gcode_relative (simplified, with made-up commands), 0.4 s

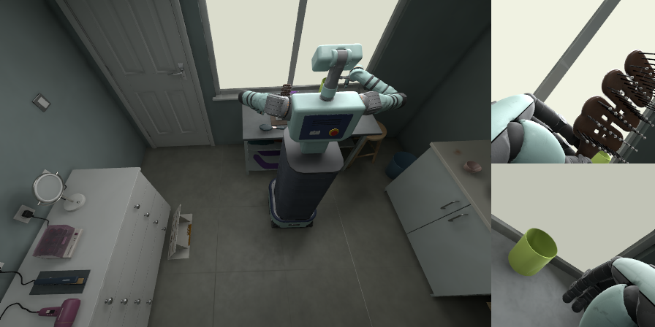R 472 -323 1082, 9 -1 -100, 93 -36 9, 30, tips 12 18 105, 18 60 106, 3 61 105. L 503 98 978, 1 -100 0, -98 -1 -18, 2, tips 10 -29 104, 16 -45 105, 1 -43 104. Base. Camera -808 372 1996, 57 2 -82, -1 -100 -4

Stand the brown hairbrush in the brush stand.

T1 G91 G1 X0.0 Y0.0 Z0.0 A0.0 B0.0 C0.0 S29.6
T2 G91 G1 X-0.6 Y-0.5 Z-5.8 A-1.5 B-0.7 C-0.4 S0.0
